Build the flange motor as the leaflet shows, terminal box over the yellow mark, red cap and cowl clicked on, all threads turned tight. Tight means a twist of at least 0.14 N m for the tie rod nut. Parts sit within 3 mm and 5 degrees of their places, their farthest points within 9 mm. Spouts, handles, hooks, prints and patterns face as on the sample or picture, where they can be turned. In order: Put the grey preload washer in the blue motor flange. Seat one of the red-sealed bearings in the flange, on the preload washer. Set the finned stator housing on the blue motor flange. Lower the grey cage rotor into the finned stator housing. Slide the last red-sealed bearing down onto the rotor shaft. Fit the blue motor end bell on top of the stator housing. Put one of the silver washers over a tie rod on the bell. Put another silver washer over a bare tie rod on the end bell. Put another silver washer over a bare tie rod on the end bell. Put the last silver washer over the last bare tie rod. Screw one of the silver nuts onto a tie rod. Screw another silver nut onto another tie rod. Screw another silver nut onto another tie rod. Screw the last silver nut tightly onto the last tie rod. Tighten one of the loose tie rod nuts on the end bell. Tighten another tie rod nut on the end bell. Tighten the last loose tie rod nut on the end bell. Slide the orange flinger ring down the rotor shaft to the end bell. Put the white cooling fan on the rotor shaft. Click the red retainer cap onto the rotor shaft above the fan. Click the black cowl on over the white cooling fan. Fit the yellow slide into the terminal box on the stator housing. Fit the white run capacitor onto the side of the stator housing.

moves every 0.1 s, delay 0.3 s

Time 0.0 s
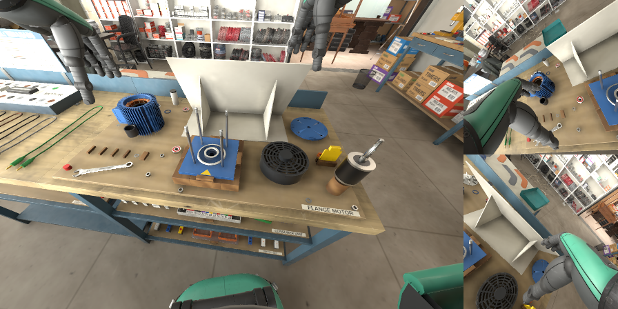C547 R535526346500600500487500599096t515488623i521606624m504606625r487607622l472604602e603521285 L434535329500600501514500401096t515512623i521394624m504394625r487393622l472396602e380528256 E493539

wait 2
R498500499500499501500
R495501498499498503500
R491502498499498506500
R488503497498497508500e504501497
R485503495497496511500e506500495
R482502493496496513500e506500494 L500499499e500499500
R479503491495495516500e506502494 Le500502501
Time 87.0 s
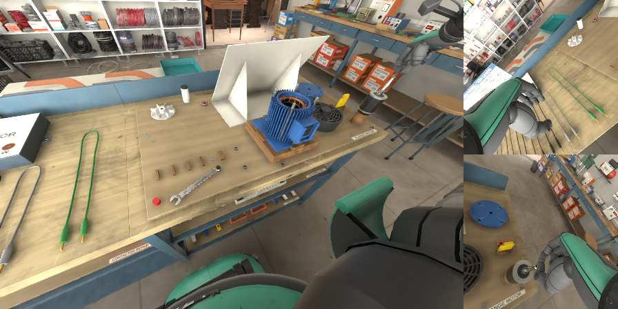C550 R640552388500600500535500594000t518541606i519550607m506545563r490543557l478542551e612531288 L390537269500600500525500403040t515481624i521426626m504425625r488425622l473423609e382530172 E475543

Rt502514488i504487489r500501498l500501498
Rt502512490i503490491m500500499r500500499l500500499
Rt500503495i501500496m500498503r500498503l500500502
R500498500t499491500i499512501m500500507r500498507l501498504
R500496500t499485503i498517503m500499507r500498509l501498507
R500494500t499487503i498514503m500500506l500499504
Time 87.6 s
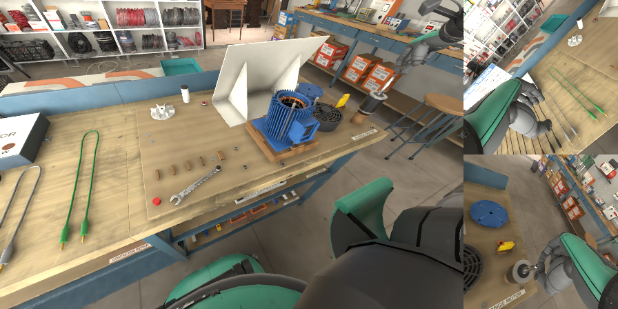C550 R640552388500600500535500594000t518540605i520550606m506545562r490543556l478542550e612531288 L390537269500600500525500403040t515481624i521426626m504425625r488425622l473423609e383530172 E475543

R501494499t500494501i499506501m500500505r500500504l500500502
R501495499m500500504l500500502
R500497500t500501500i500499500
hold
Rl500500501
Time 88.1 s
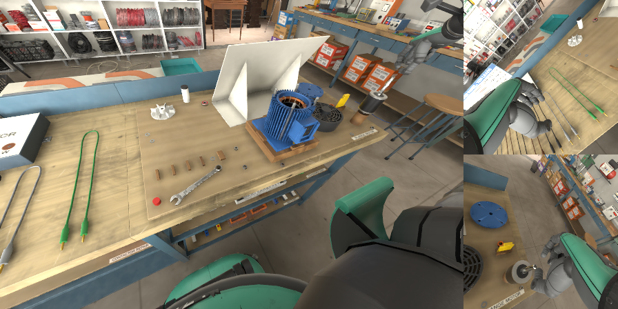C550 R640550388500600500535500594013t517527607i518567608m506544572r490540565l478540557e612531289 L390537269500600500525500403040t515481624i521426626m504425625r488425622l473423609e383530172 E475543

Rt500501500
R500499500i500499500
R501496499t500501500l501499501
R501495499
hold
R500501499
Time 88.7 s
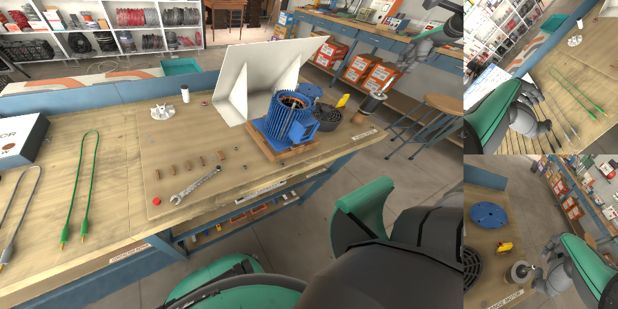C550 R640549388500600500535500594011t517528607i518565608m506544574r490541566l478540559e611530289 L390537269500600500525500403040t515481624i521426626m504425625r488425622l473423609e383530172 E475543

R501505499
R501505500
R500503500
hold
hold
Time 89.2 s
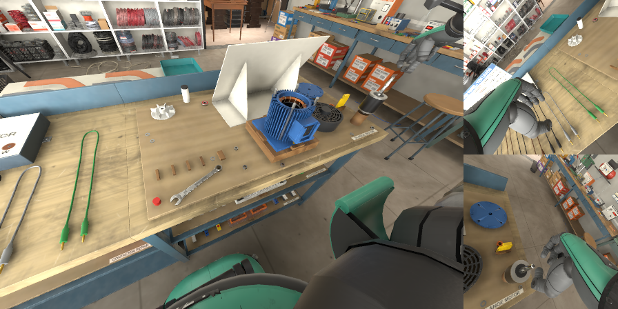C550 R640549388500600500535500594011t517529607i518565608m506544574r490541566l479539560e612530289 L390537269500600500525500403040t515481624i521426626m504425625r488425622l473423609e383530172 E475543

hold
R500504500
R500510500
R500518499
R500522499
R500520500
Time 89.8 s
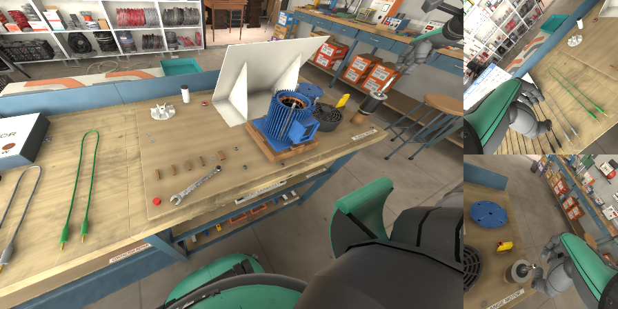C550 R640551388500600500535500594011t517529607i518565608m506544574r490541566l479539560e612531288 L390537269500600500525500403040t515481624i521426626m504425625r488425622l473423609e383530172 E475543

R500514500
R499507500
hold
hold
hold
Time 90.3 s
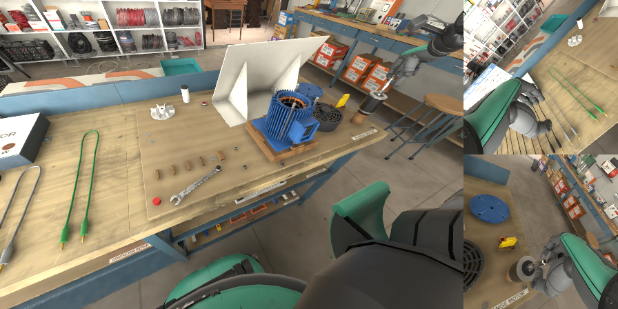C550 R640560388500600500535500594011t517529607i518565608m506544574r490541566l479539560e614533285 L390537269500600500525500403040t515481624i521426626m504425625r488425622l473423609e383530172 E475543

hold
Rt500502500i500497500
Rt500504500i500495500
Rt500504500i500495500
Rt500503500i500494500
Rt500502500i501494500
Rt500502500i501494500
Rt500500499i501494499
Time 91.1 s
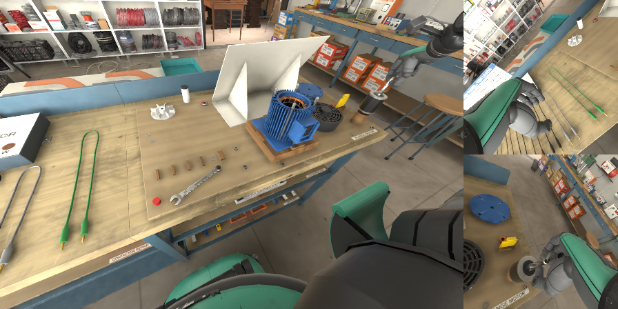C550 R640560388500600500535500594004t517533607i518559608m506544574r490541566l479539560e614533285 L390537269500600500525500403040t515481624i521426626m504425625r488425622l473423609e383530172 E475543

Rt501504497i501494496r500500499l500500499
R500500500t502516490i503485488m500500498r500500497l500500498
Rt504526482i506477480m500500497l501500497
Rt504527480i506475477m500500497r500500497
Rt505529479i507473476m500500497r500500497l501500497
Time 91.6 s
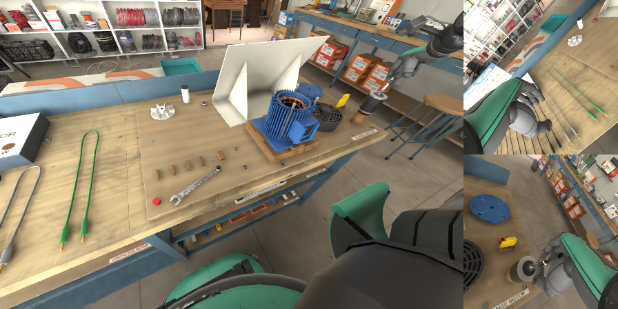C550 R640560388500600500535500594000t517534606i519555608m506544574r490540566l479539559e614533285 L390537269500600500525500403040t515481624i521426626m504425625r488425622l473423609e383530172 E475543

Rm500500497r500500497
Rm500500497r500500497l500500498
Rt504528478m500500497r500500497l500500498
hold
Ri507472474m500500497r500501497l500501498
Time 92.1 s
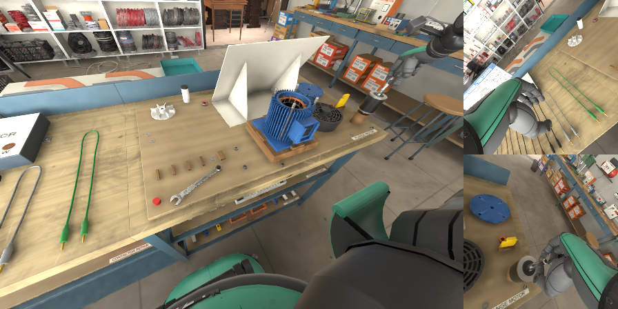C550 R640560388500600500535500594000t518536606i519555609m507544569r490540561l479539555e614533285 L390537269500600500525500403040t515481624i521426626m504425625r488425622l473423609e383530172 E475543

R500499500
R500498500m500500497r499501498
hold
R500497500m500501499r499501499l500501499
hold
R499496500
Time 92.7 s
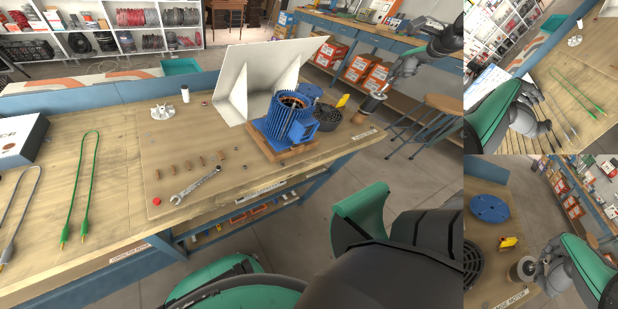C550 R640560388500600500535500594000t518536606i519555609m507544564r490541557l479540552e614533285 L390537269500600500525500403040t515481624i521426626m504425625r488425622l473423609e383530172 E475543

R499495500
hold
hold
R499494499
R499493499
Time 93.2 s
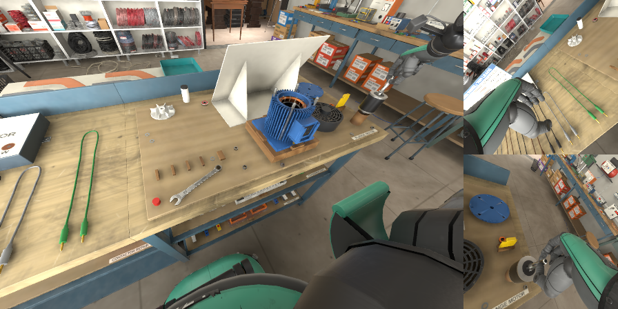C550 R640560388500600500535500594000t518536607i519556609m507545563r490542556l478541551e613533285 L390537269500600500525500403040t515481624i521426626m504425625r488425622l473423609e382530172 E475543

R499490499
R498486499i508471472r500501500l500501500
R498481498
R498479498
R498476498
R498479498
R498486498
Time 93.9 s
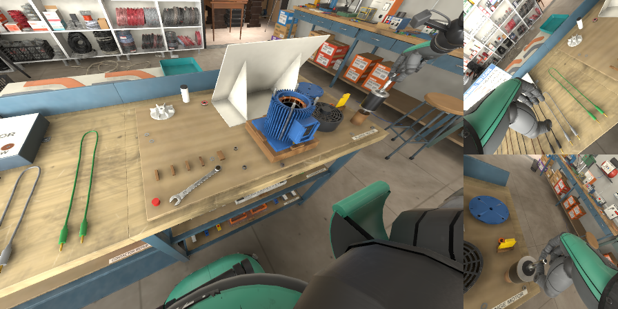C550 R640557388500600500535500594000t517537607i518556610m507545563r490542556l478542551e613532285 L390537269500600500525500403040t515481624i521426626m504425625r488425622l473423609e382530172 E475543

hold
hold
hold
hold
hold
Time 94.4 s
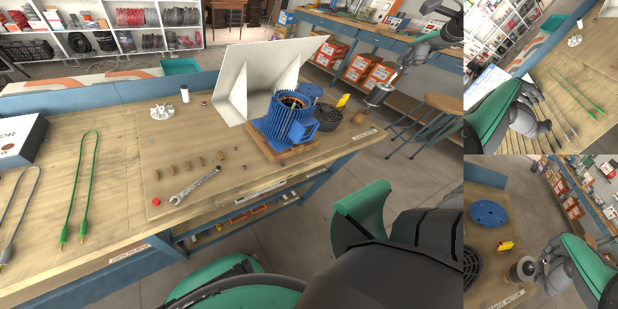C550 R640552388500600500535500594000t517537607i518556610m507545563r490543556l478542551e612531287 L390537269500600500525500403040t515481624i521426626m504425625r488425622l473423609e382530172 E475543

R497492497
R497492496
hold
R498493497
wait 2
R498489498
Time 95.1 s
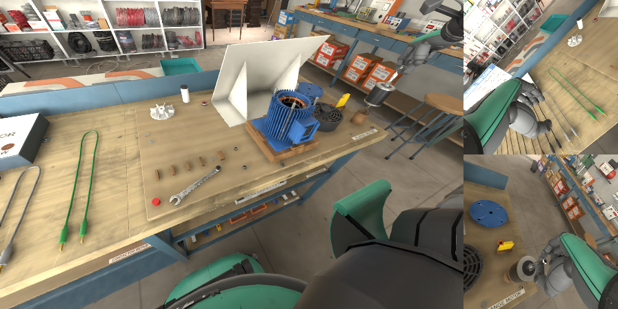C550 R639551387500600500535500594000t517537607i518556610m507545563r490543556l478542551e612531287 L390537269500600500525500403040t515481624i521426626m504425625r488425622l473423609e382530172 E475543

R498482498
R498471498
R496463497499499501500
R490462495t504526479i508471471
R483467493500497500500
R471473490500494499500
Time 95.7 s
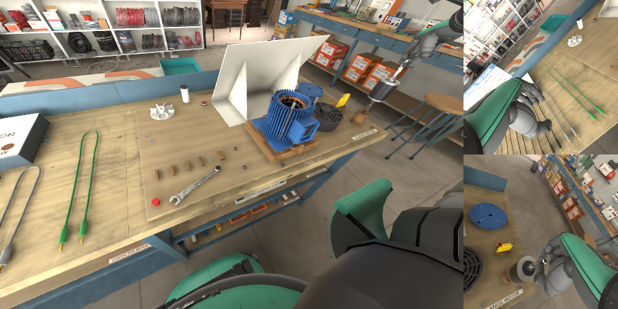C550 R640545387500600500535500594000t517537607i518556610m507545563r490543556l478542551e611530288 L390537269500600500525500403040t515481624i521426626m504425625r488425622l473423609e382530172 E475543

R460478486500492500500
R451481483500491500500
R447481482500490501500
R446481482500490501500
R446481482500490501500
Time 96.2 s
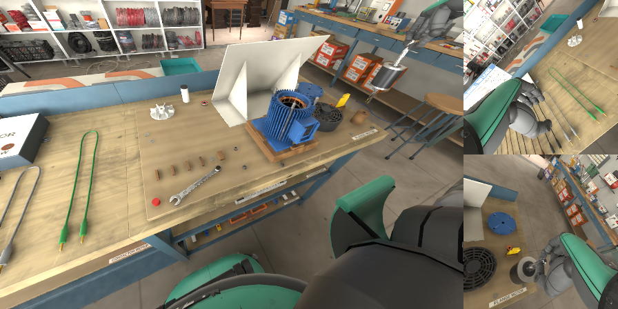C550 R626533383500600500526500596000t517537607i518556610m507545563r490543556l478542551e611528289 L390537269500600500525500403040t515481624i521426626m504425625r488425622l473423609e382530172 E475543

R446481482500490501500
R447482482500490501500
R447481482500490501500
R447481482500489501500
R446481482500489501500
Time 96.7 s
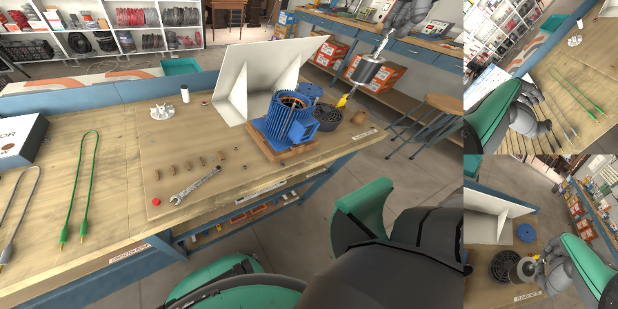C550 R599526375500600501509499600000t517537607i518556610m507545563r490543556l478542551e613530285 L390537269500600500525500403040t515481624i521426626m504425625r488425622l473423609e382530172 E475543

R446482482499490501500
R447482482499490501500e492490510
R448482483500490501500e491489510
R452484483500490501500e491488510
R459490485500491500500
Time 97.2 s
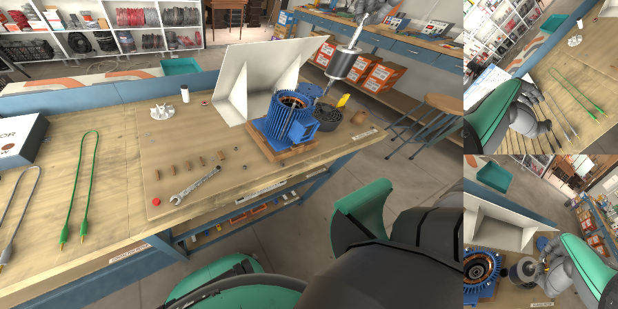C550 R571520366500600501490499599000t517537607i518556610m507545563r490543556l478542551e611528289 L390537269500600500525500403040t515481624i521426626m504425625r488425622l473423609e382530172 E475543

R469499489500494500500
R479510493500497501500
R490520496
R497525497
R500527498
